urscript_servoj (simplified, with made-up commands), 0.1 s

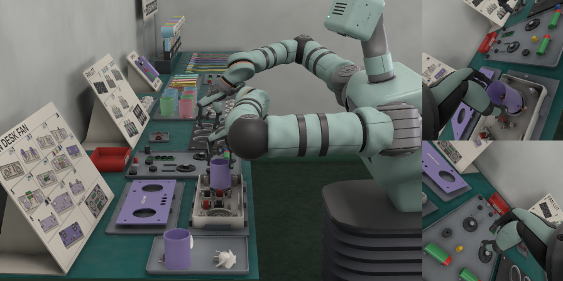R joints 85 95 -65 125 -131 75 -141, 522 -293 132, 0 0 -100, 100 0 0, 15, tips 13 20 104, 13 59 105, 5 37 62. L joints 99 34 -72 112 83 -97 106, 482 -65 91, 0 0 -100, -91 41 0, 34, tips 13 -8 104, 13 -71 105, 5 -38 53. Torso joints 150. Base. Camera 441 1458 618, 4 -96 -29, -100 -4 -1
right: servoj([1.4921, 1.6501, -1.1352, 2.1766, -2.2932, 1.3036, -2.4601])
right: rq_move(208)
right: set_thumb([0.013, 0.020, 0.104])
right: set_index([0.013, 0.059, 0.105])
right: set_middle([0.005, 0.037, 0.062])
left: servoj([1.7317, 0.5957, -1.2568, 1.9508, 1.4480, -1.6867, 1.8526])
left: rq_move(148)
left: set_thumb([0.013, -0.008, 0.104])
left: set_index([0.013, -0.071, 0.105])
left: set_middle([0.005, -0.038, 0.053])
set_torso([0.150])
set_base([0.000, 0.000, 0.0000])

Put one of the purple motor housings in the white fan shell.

left: servoj([1.7337, 0.5947, -1.2601, 1.9520, 1.4471, -1.6923, 1.8607])
left: rq_move(197)
left: set_thumb([0.014, -0.019, 0.104])
left: set_index([0.014, -0.061, 0.105])
left: set_middle([0.005, -0.037, 0.054])
set_base([0.000, 0.000, -0.0001])
